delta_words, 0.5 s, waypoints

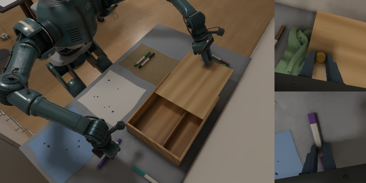R -158 724 233, 0 100 1, 82 1 -58, 12. L 305 639 637, 40 87 -29, -60 1 -80, 23. Base. Camera 739, -5 80 59, 100 6 0

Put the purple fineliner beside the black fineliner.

R right 0 tipaway 0 close 3 L left 7 near 11 tipaway 0 close 6 B500500500
